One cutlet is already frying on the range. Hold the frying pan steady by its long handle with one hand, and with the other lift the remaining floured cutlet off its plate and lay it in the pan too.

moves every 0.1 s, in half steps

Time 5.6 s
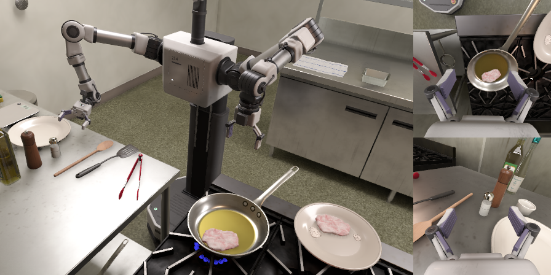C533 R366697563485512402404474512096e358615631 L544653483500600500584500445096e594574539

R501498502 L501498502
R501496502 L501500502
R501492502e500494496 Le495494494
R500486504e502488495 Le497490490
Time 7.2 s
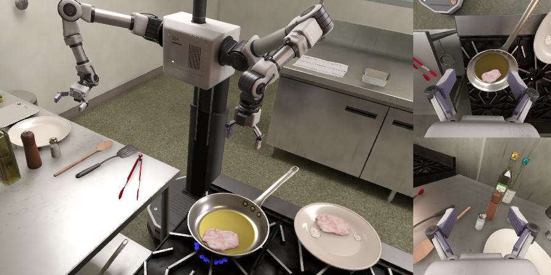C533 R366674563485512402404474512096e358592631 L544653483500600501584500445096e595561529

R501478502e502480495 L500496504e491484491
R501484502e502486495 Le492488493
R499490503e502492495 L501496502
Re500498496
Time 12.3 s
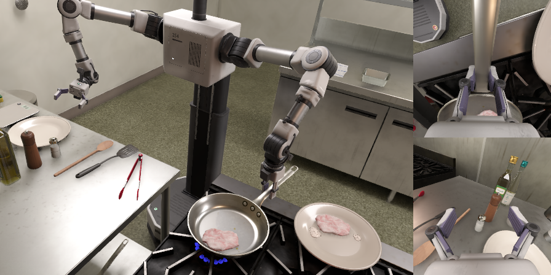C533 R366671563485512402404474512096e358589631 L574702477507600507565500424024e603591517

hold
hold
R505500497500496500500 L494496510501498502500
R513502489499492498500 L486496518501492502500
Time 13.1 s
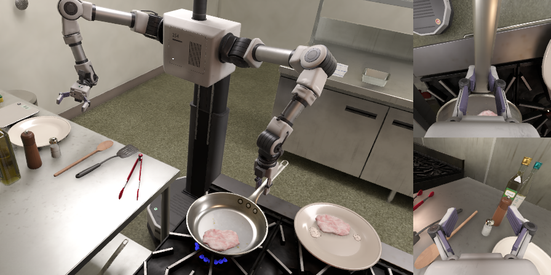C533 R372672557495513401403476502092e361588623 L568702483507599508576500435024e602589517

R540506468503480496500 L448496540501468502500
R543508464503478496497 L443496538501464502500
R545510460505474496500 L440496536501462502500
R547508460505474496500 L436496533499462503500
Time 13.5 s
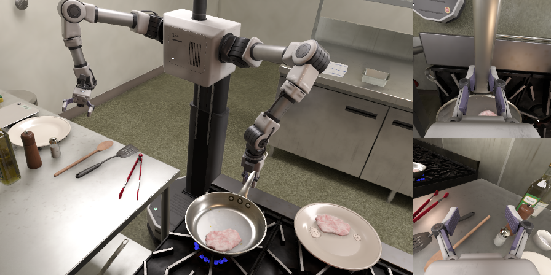C533 R381674549512516402403479485087e367588612 L556702491505599510590500457024e592584512

R547508460505474496500 L434496529499462503500
R547508460505476496495 L434494525501464502500
R547508460505476496500 L434494519501464502500
R548508461505476496500 L432496515498462501500
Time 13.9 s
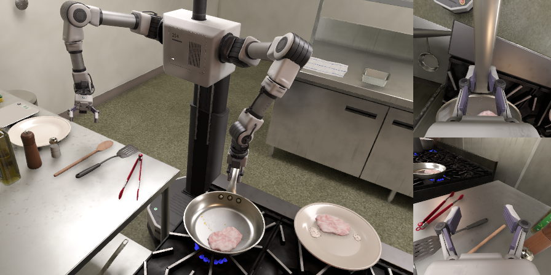C533 R391676539530518407407483466082e375588600 L542702495502599510598500482024e573578507

R548508461505476496500 L432496511498460501500
R548506461505476496495 L434494505499460503500
R545506460505476496500 L433494499499462503500
R547508460505476497500 L433496494498460501500
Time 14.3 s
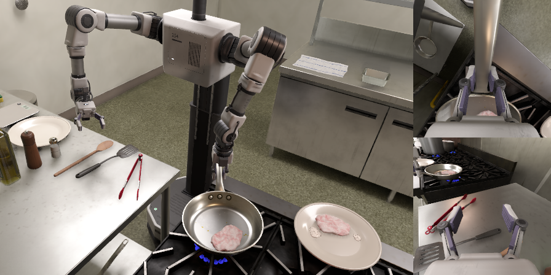C533 R402678529548520414415488450077e384590591 L527702496499599510600500509024e552574505

R548510461505478497497 L433494490498460501500
R548508461505478497495 L436494486501458502500
R547506460504478498500 L436496482499460503500
R545506460504478498497 L439496478498460501500
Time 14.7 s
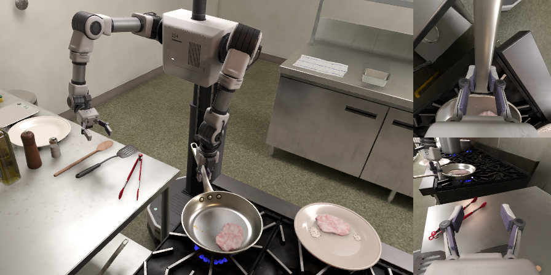C533 R412681519562523425424492435072e393594583 L513702493496599510593500536024e535573506

R548506461505478497500 L440494473498460501500
R546508462505480497500 L442494468498460501500
R546508462504480500500 L445494464498460501500
R547506460504480500495 L446494462498458501500
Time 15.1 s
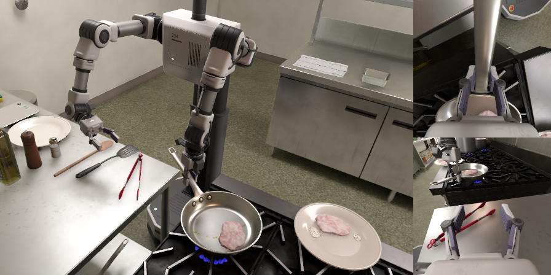C533 R422683509574525437436496423069e401600577 L500702486494600508580500560024e522575508

R545506460504482498500 L451494459498458501500
R544506463504482498500 L455494457498460501500
R543506466504484500500 L460494459498462501500
R542506467503486501496 L466494461498468501500
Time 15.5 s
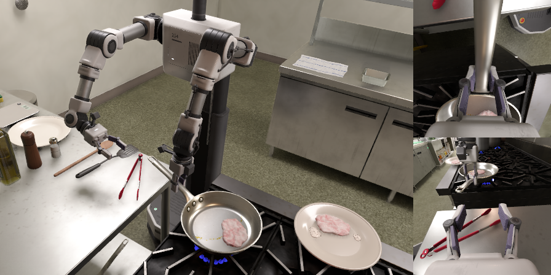C533 R432685500582526449448499415064e408608573 L490702477492600506561500579024e515579509

R534504470503490501500 L473494466498472501500
R530504475501492502500 L480494472500476500500
R524502482500494500500 L488494484500484500500
R522502485500494500500 L494494492498490501500
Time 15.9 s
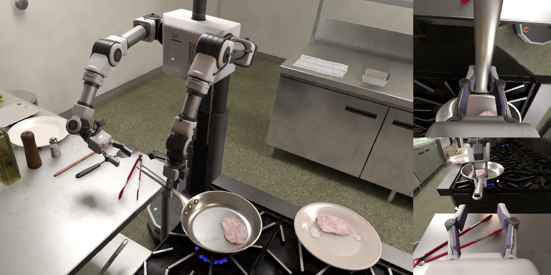C533 R439686493585528456454500411060e413615571 L485702471491600505548500588024e513583509

R516500488 L496494495498492501500
R512500492500498500500 L496494495500492500500
R510498497 L496494495500494500500
R507498501 L496496497500494500500
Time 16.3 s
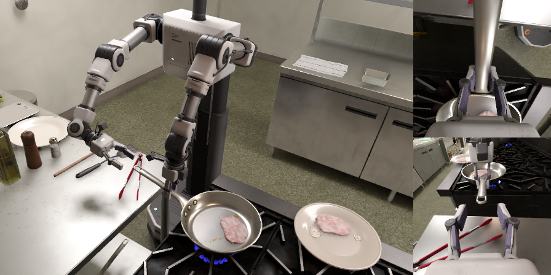C533 R442687490587528459457501410060e414620571 L484702469491599504545501589024e513584509

hold
hold
hold
hold
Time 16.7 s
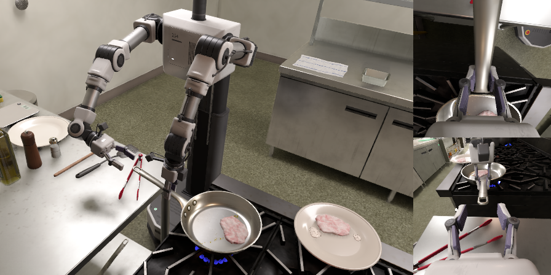C533 R442687490586528458456501410060e415620571 L484702469491599504544501590024e512584509

hold
R500496509
R501494511
hold
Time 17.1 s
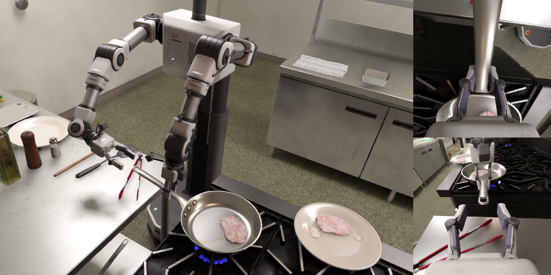C533 R442687491586528458456500410060e415619570 L484702469491599504544501590024e513584509

hold
hold
hold
hold
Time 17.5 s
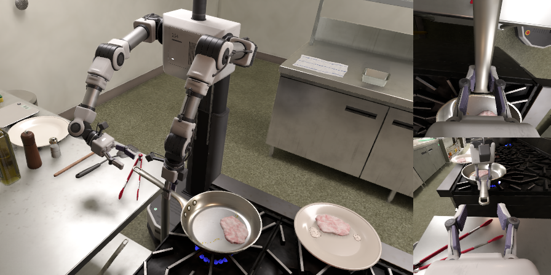C533 R442686491586528458456501410060e415619570 L484702469491599504544501590024e513584509

hold
hold
hold
hold
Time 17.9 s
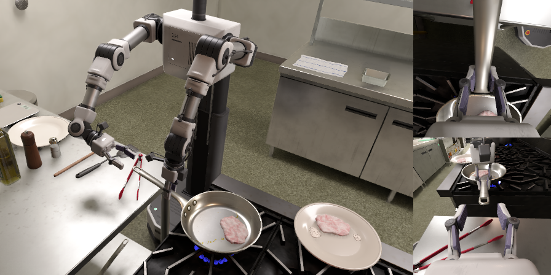C533 R442686491586528458456501410060e415619570 L484702469490599504544501590024e513584509

hold
hold
hold
hold
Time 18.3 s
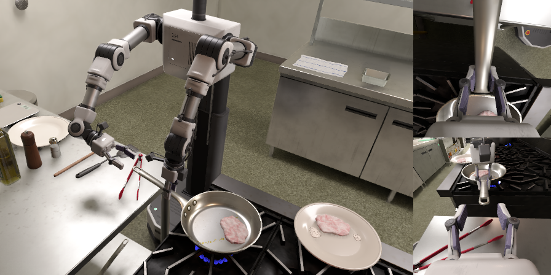C533 R442687491586528458456501410060e415619570 L484702469490599504544501590024e513584509

hold
hold
hold
hold
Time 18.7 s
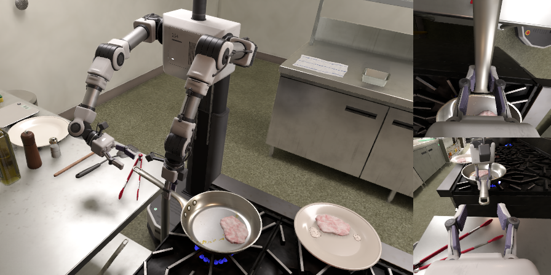C533 R442687491586528458456501410060e415619570 L484702469490599504544501590024e513584509

hold
hold
hold
hold
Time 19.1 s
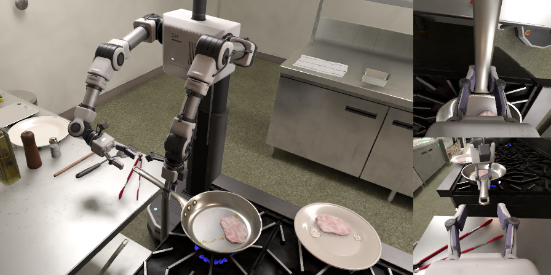C533 R442686491586528458456501410060e415619570 L484702469490599504544501590024e513584509

hold
hold
hold
hold
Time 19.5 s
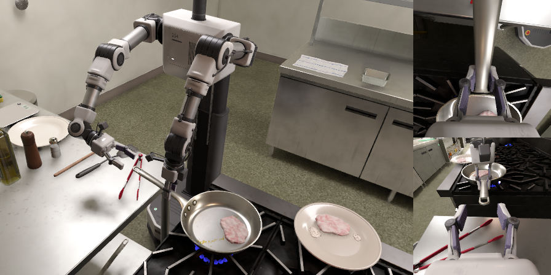C533 R442687491586528458456501410060e415619570 L484702469490599504544501590024e513584509

hold
hold
hold
hold
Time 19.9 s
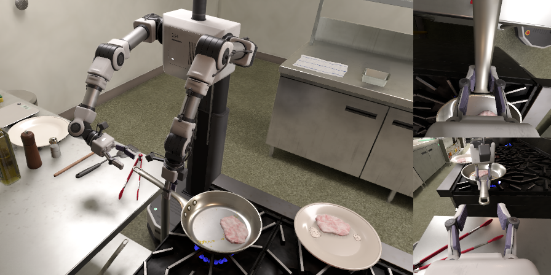C533 R442686491586528458456501410060e415619570 L484702469490599504544501590024e513584509

hold
hold
hold
hold
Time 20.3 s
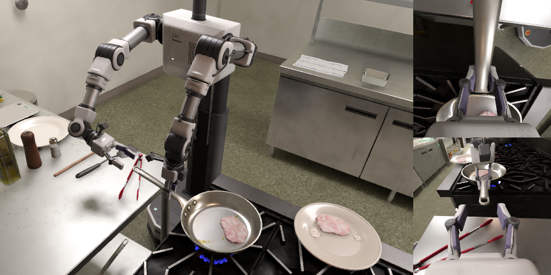C533 R442686491586528458456501410060e415619570 L484702469490599504544501590024e513584509

hold
hold
hold
hold
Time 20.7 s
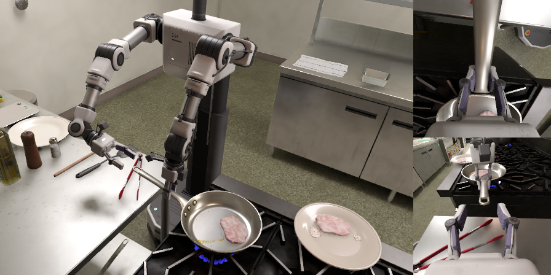C533 R442686491586528458456501410060e415619570 L484702469490599504544501590024e513584509

hold
hold
hold
hold
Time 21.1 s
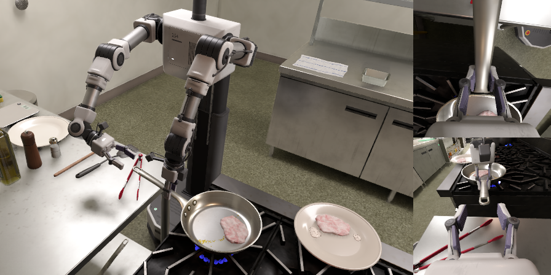C533 R442686491586528458456501410060e415619570 L484702469490599504544501590024e513584509

hold
hold
hold
hold
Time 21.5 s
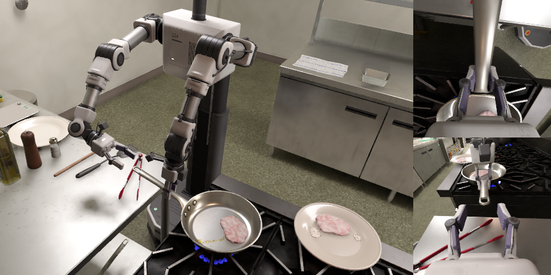C533 R442686491586528458456501410060e415619570 L484702469490599504544501590024e513584509

hold
hold
hold
hold
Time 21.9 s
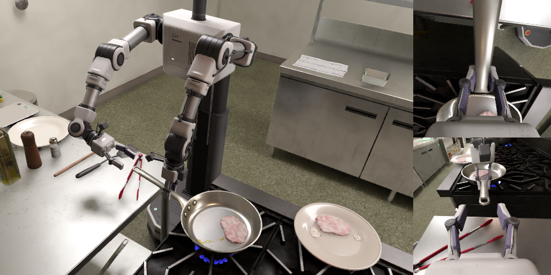C533 R442686491586528458456501410060e415619570 L484702469490599504544501590024e513584509

hold
hold
hold
hold
